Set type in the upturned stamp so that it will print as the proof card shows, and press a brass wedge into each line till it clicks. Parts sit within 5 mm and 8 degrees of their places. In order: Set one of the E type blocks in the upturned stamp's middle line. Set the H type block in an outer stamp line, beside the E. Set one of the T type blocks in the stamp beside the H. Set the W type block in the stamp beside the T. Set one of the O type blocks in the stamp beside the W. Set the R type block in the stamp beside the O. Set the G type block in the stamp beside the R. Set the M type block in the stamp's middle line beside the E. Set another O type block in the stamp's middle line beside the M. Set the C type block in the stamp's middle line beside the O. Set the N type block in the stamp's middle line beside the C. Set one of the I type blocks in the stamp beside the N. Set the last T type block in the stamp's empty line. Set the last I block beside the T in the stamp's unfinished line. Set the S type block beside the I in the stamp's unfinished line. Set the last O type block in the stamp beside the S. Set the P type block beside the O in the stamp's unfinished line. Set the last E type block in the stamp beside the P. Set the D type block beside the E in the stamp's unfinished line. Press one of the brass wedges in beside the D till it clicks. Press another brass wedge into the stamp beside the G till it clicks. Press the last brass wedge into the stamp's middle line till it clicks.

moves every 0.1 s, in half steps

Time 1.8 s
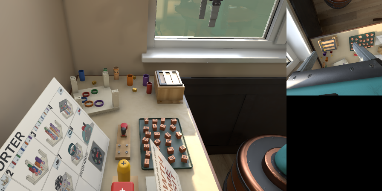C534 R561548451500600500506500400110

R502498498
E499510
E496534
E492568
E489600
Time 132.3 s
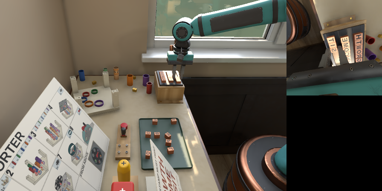C534 R544618465500600501400500496024

R502474498
R498454492500496500500
R484444463500480500500
R467454426500460500497
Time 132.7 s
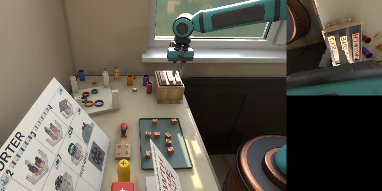C534 R544613464500600501400500493024

R450482392500440500500
R440506373500430500500
R438526365498424500500
R438534361498424499500
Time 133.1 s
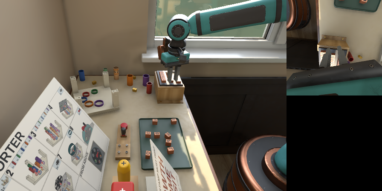C534 R536612448500600502407501463021

R437538360498424499500
R436540363497424501500
R436540363497424500500
R436540364497424500500
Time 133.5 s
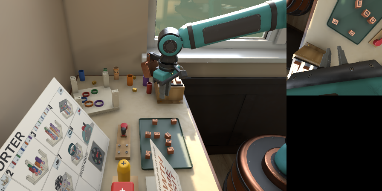C534 R524619423500600501436501423021

R437540362497424500500
R436540365498424501500
R443540377498432501500
R452540392498440501500
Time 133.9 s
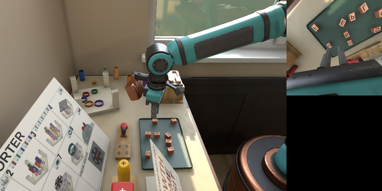C534 R513626401500600501474501404021

R466540422498458501500
R478538449498472500500
R489526475
hold
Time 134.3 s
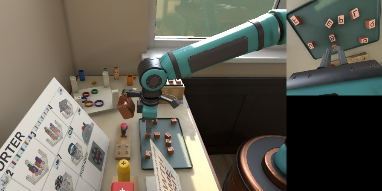C534 R508632391500600501493501400021

R500502498498498502500
hold
hold
hold
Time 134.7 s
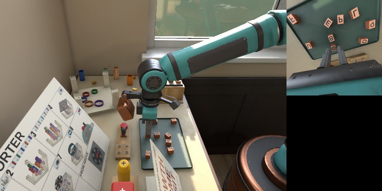C534 R508633390500600500494500400021

R502506502
R502514502
R502520502
R500522502
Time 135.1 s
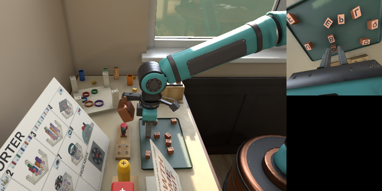C534 R508635390500600500494500400021

R502518502
R502512500
R502506500
R500502500500500500479
